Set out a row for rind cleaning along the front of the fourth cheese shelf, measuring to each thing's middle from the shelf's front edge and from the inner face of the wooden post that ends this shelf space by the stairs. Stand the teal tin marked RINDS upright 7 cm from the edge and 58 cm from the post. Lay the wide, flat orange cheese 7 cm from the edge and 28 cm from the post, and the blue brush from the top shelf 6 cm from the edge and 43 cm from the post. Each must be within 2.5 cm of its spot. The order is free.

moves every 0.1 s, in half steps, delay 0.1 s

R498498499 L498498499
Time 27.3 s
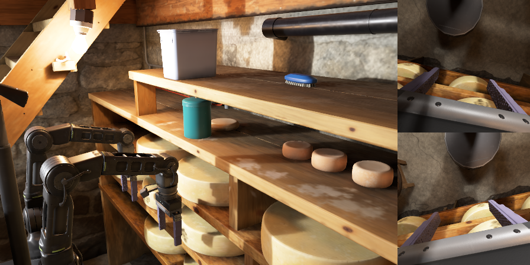C516 R471674529500600500448500585110e401594483 L419674614500600500448500585110e346594573

R498494499 L498494499
R498480499e500482500 L498480499e500482500
R498464499e500464500 L498464499e500464500
R498452499e500456500 L498452499e500456500
R498450499e500458500 L498450499e500458500
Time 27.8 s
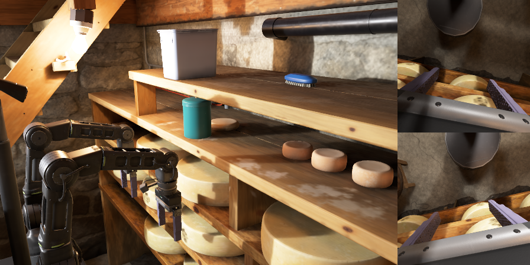C516 R471666529500600500448500585110e401588483 L419667614500600500448500585110e346588573

R498452499e500458500 L498452501e500460500
R498456499e500460500 L498456499e500460500
R499462498e500460500 L498462499e500460500
R499476498e501462502 L499476498e502462499
hold
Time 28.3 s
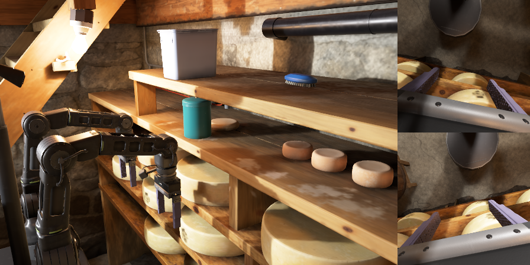C516 R471656529500600500448500585110e401577483 L419656614500600500448500585110e346577573

R498498499 L498498499
hold
R498496501
hold
Re505500490
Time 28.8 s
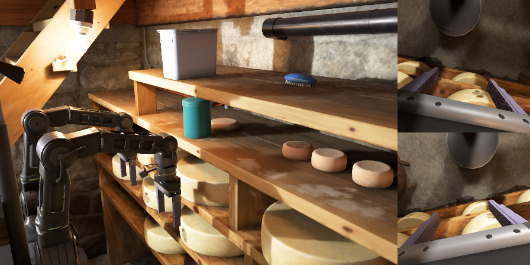C516 R471656529500600500448500585110e401577484 L419656614500600500448500585110e346577573

Re522502467
Re532506453
Re533508455
Re529508462
Re523506470
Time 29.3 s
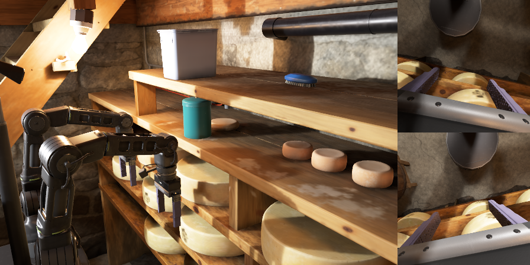C516 R471656529500600500448500585110e408578474 L419656614500600500448500585110e346577573

hold
R498498499e512506484
Re514506483
hold
hold
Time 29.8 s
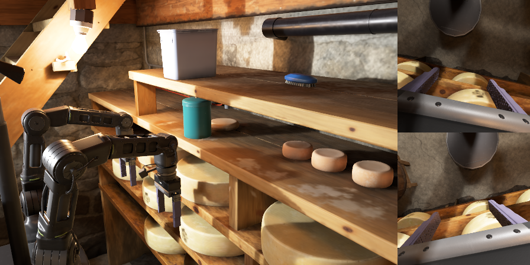C516 R471656529500600500448500585110e411579470 L419656614500600500448500585110e346576573

Re506504492
hold
hold
Re506502492
hold
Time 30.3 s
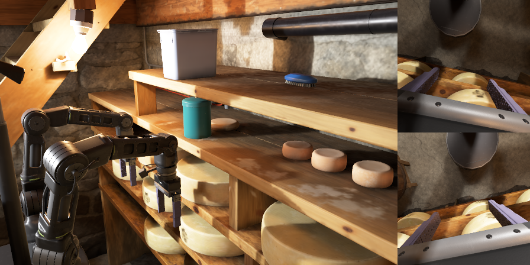C516 R471656529500600500448500585110e412580469 L419656614500600500448500585110e346577573

hold
hold
R498482507504480491500
R500466513510458483500
R501454516510444476500
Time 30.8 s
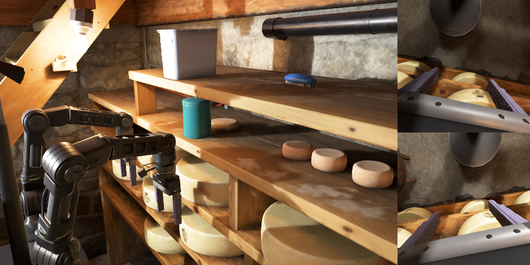C516 R471652531506600504435501576110e411580464 L419656614500600500448500585110e346576573

R501450518510436470500e468502461
R502446522507434467500e464504463
R502442522503432462500
R500442523501432460500
R500444521499434461500
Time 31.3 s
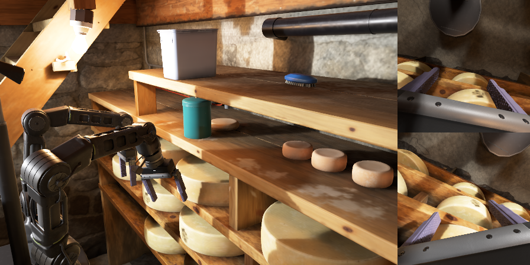C516 R472640536528594518407521531110e405581456 L419656614500600500448500585110e346577573

R500444523496436457500
R500444523493438456500
R500442523491440455500
R500442521488444451500
R500440521487446448500
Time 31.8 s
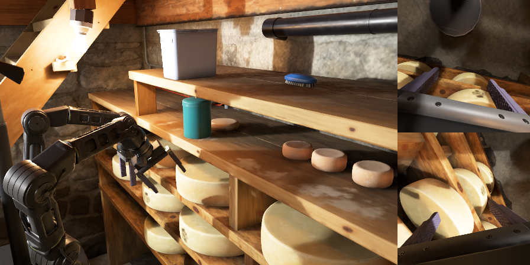C516 R473624542548580536423558475110e399584446 L419656614500600500448500585110e346577573

R500440521484448446500
R500440521482450445500
R498440523482454445500
R498438521479456442500
R498440521478460440500
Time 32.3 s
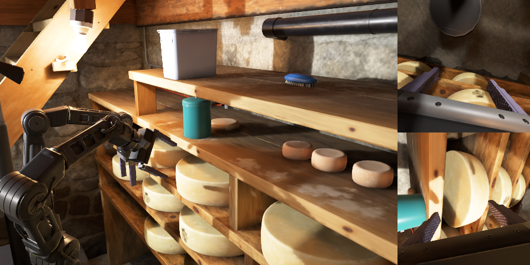C516 R473608548563558552481576438110e396588439 L419656614500600500448500585110e346577573

R498440521478464438500e502514479
R498438521477466436500
R498438521475470434500
R501440525474476433500
R512442534476480432500
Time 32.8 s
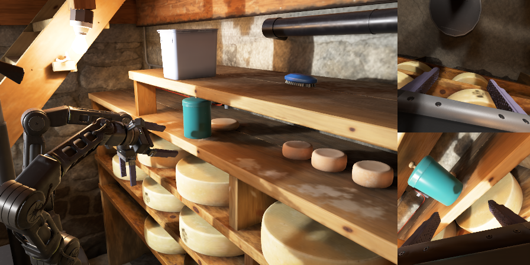C516 R473590555572526565549546426110e396591434 L419656614500600500448500585110e346577573

R522448541477484434500
R537460548479490442500
R544474550484494453500
R538486543490496467500
R529494529497498482500
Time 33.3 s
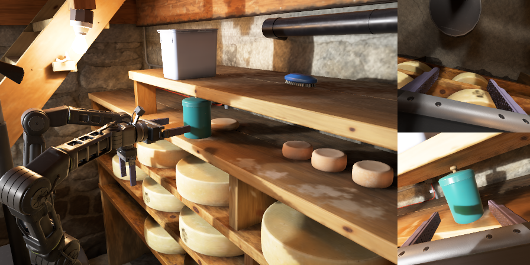C516 R482581568572503569569503428110e398585444 L419656614500600500448500585110e346577573

R516496512500500492500
hold
hold
hold
hold
hold
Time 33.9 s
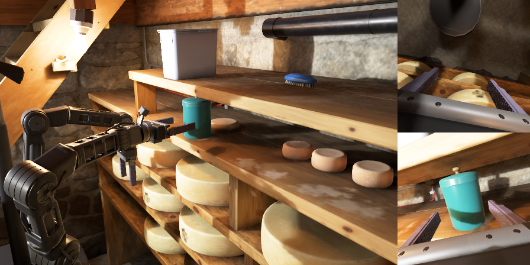C516 R485580570572500569569500428110e399584446 L419656614500600500448500585110e346577573

R498498499
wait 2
R518498518
R540498536
R549498546
R546498545
R540498536
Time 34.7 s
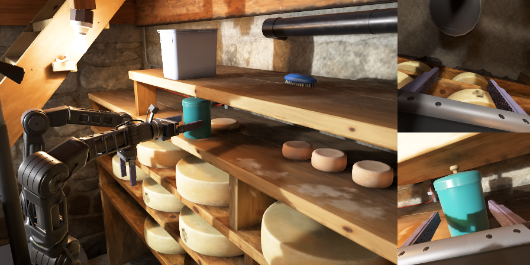C516 R493580578572501569569500428110e404582454 L419656614500600500448500585110e346577573

R532498530
R527496528
R523496522
R512498511
hold
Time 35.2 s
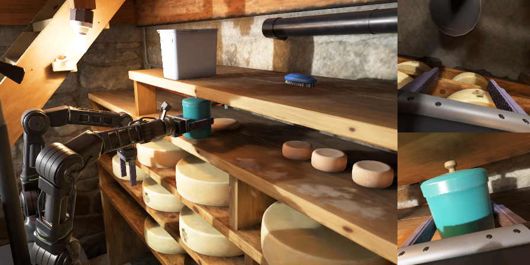C516 R502580586572501569569500428110e410580466 L419656614500600500448500585110e346577573

R497496497
R498496499500500500460
R498498499500500500460
R498500499500500500460
hold
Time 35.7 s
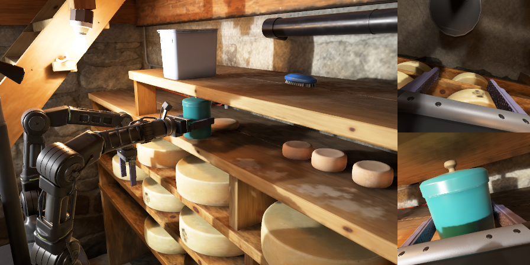C516 R502580586572501569569500428110e410580466 L419656614500600500448500585110e346577573

hold
hold
hold
R498498499500500500490
R498496499500500500490
R495492497500500500490
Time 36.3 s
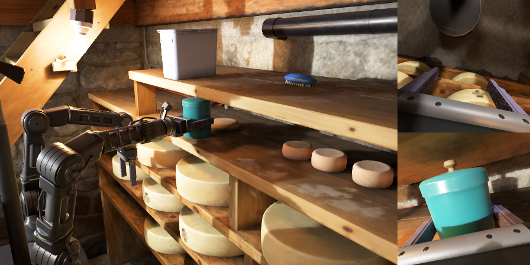C516 R502580586572501569569500428105e410580466 L419656614500600500448500585110e346577573

R494490495
R494490495
hold
hold
hold
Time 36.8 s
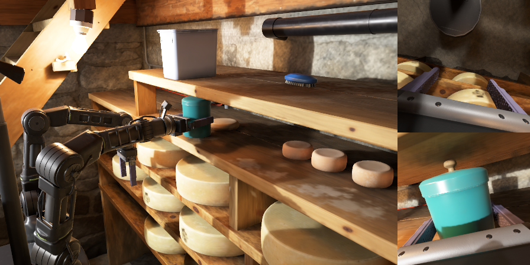C516 R502579585572501569569500428105e410580465 L419656614500600500448500585110e346577573

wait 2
Le494500514
Le482504537
Le477506550
Le479508548
Le484508538
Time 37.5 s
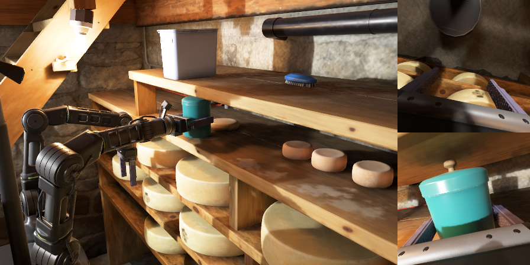C516 R502579585572501569569500428105e410580465 L419656614500600500448500585110e342578582

R498496499 Le488508529
R498496499 Le492506521
hold
Le496504514
hold
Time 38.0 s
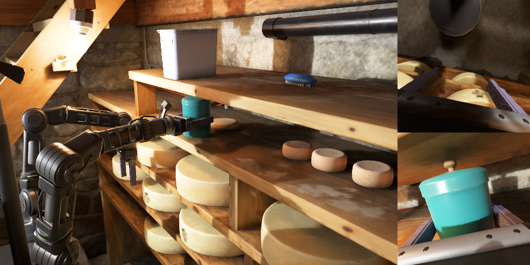C516 R502579586572501569569500428105e410580465 L419656614500600500448500585110e340579586

Le497502511
hold
hold
Le498504507
hold
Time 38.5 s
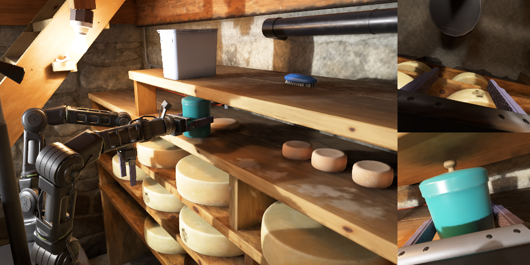C516 R502579586572501569569500428105e410580465 L419656614500600500448500585110e339580590

hold
hold
L499496498501504498460e496502509
L502482493506520492460
L505464490511538486460
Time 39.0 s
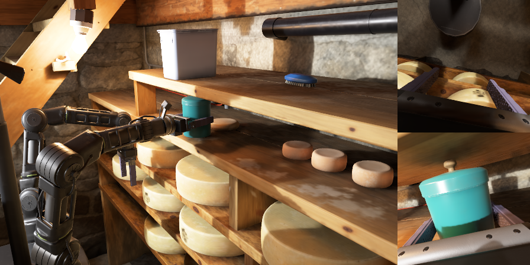C516 R502579586572501569569500428105e410580465 L420655613502600502453500588110e336580591

L511446482515552481500
L514438477520562477460
L514436477525566478460
L515436479528564481464
L517436478530564483500
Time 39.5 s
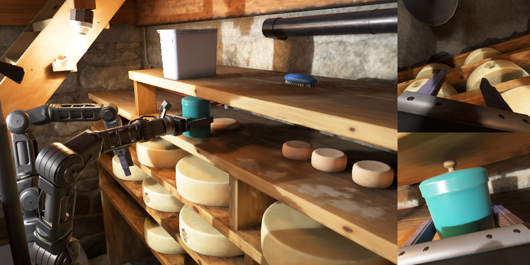C516 R501579586572501569569500428105e410580465 L424639608525596514507484598068e323581588

L515434479532564482500
L514434477535562484500
L514434477540560486500
L514432477542558486500
L514432477544556487500e467512495
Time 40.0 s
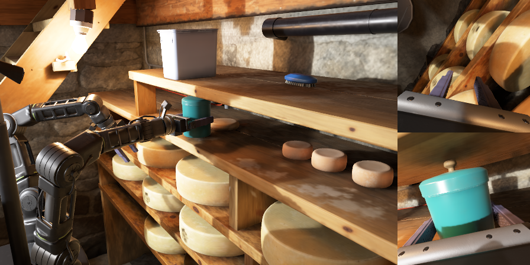C516 R502579586572501569569500428105e410580465 L428621603550583524553449567050e312584588

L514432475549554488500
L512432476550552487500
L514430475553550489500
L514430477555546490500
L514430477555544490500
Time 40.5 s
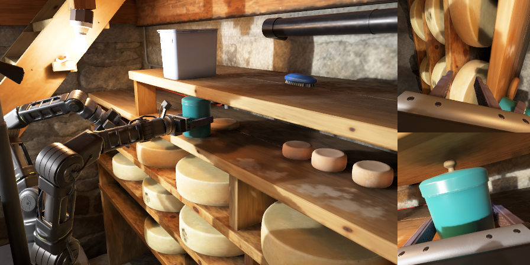C516 R502579586572501569569500428105e410580465 L433602596571563531566425504050e306587588

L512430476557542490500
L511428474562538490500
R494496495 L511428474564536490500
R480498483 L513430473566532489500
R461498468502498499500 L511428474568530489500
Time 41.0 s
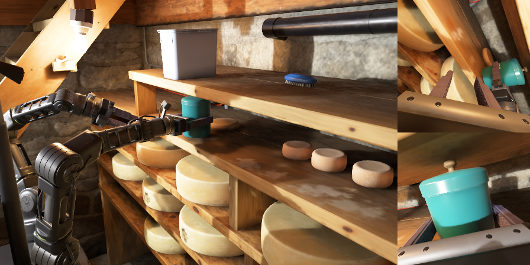C516 R500579584572501569569500428105e409580463 L436583590587538532550437440050e303590590

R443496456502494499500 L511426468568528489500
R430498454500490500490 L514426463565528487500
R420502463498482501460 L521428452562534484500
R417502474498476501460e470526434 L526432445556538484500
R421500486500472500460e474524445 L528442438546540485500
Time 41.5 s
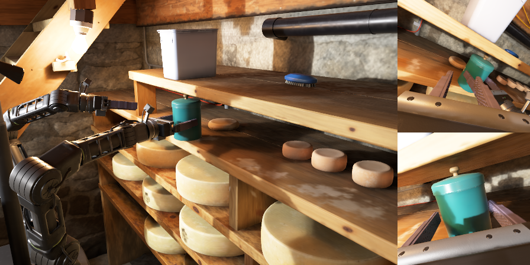C516 R481578572563500578578500437110e400585445 L442563578598510518520482404050e303591592

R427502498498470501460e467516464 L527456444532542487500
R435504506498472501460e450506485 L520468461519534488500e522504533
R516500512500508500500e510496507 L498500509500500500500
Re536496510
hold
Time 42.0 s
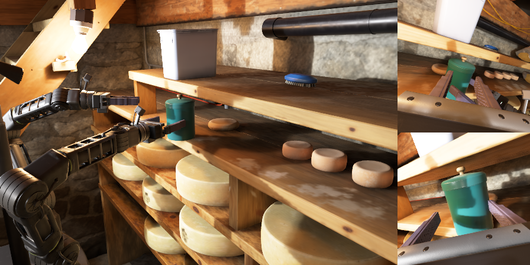C516 R475579572557500582582500443110e398586442 L444559573599506509509492401050e304591594

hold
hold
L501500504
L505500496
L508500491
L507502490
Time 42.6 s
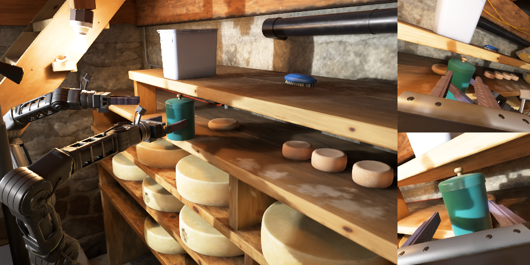C516 R475579572557500582582500443110e398586442 L445559572599506509509491401050e305590593

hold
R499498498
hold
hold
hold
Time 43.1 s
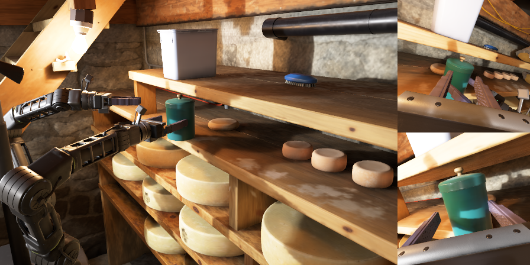C516 R476578572557500582582500443109e398586442 L446559571599506509509491401050e306589593

hold
R498500501500500500460
R498500501500498500460
R497500503500498500460
R499500502500500500460
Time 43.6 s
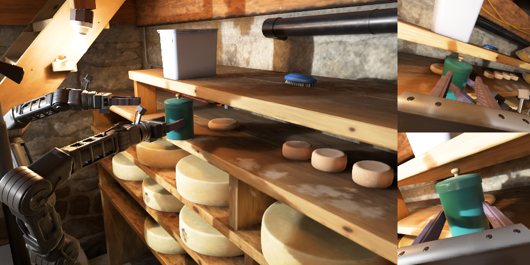C516 R476579572557500582582500443081e398586442 L446559571599506509509491401050e306589593

R500500500500500500460
R500500500500500500460
R501498502500500500460
R501498502500500500460
R500498500500500500464
